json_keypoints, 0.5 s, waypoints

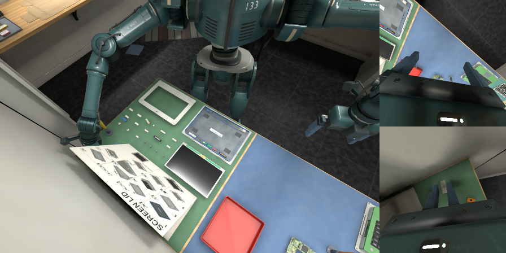R 612 -523 39, 38 -28 -88, -58 -81 0, 20. L 437 368 292, 0 1 -100, 0 100 1, 110. Base. Camera 755 20 802, -45 -15 -88, -23 97 -4
{"right": {"points": [565.7, -489.3, 144.2, 623.3, -506.5, 38.5, 600.0, -538.9, 38.6]}, "left": {"points": [436.9, 366.6, 412.0, 436.6, 432.6, 292.5, 436.7, 302.6, 291.4]}, "base": [0.0, 0.0, 0.000]}

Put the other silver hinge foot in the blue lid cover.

{"right": {"points": [570.9, -492.2, 139.5, 630.5, -511.5, 35.1, 606.9, -543.7, 35.2]}, "left": {"points": [436.5, 367.7, 411.9, 436.5, 432.7, 291.9, 436.6, 302.7, 291.9]}, "base": [-0.3, 0.0, 0.000]}
